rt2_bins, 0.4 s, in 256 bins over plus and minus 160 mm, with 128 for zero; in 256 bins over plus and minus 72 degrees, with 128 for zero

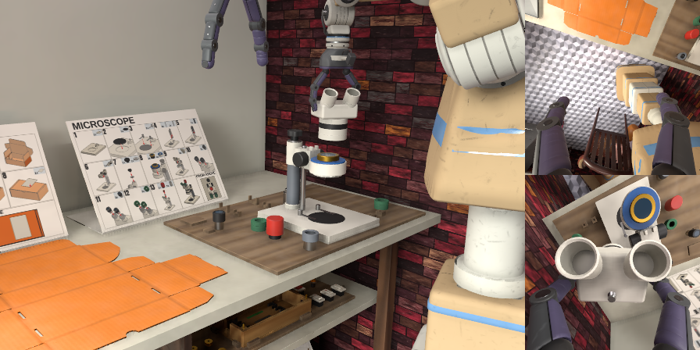R 446 -378 304, 1 0 -100, 70 71 0, 97, tips 0 -57 147, 0 56 147. L 350 290 438, 0 0 -100, 0 -100 0, 126, tips 0 75 146, 0 -74 147. Base. Camera -30 933 452, 45 -86 -24, -88 -47 1

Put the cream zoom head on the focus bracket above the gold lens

0 108 184 145 128 128 155 89 128 128 128 128 128 128 128 128 128 128 128 128 0 128 128 128 128 128 128 128 128 128
